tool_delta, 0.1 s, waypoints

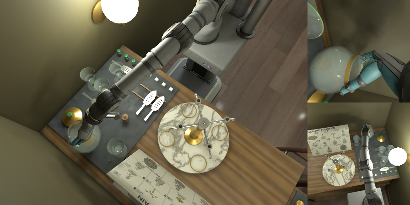R -287 841 185, -55 82 16, -38 -7 -92, 81, tips 18 -14 102, 18 85 105, 3 84 106. Base. Camera 1044, 0 94 34, 100 0 0

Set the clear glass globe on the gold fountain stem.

R497501494499500500491t493521503i499471501m500487500 B500500500
